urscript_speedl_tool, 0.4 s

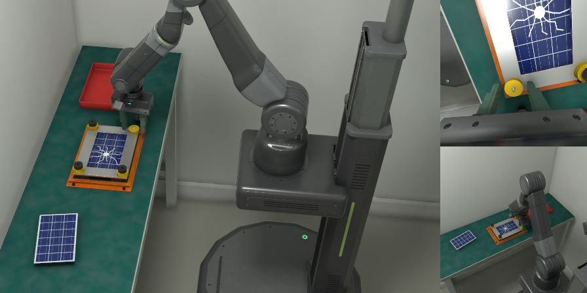R -201 1329 1523, 0 100 0, -97 0 22, 46. Base. Camera 1376, 3 68 74, 100 -4 0

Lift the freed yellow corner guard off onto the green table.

speedl(in_tool([-0.001, 0.001, 0.005, 0.00, 0.00, 0.02]), a=5)
rq_move(197)
set_base([0.000, 0.000, 0.000])
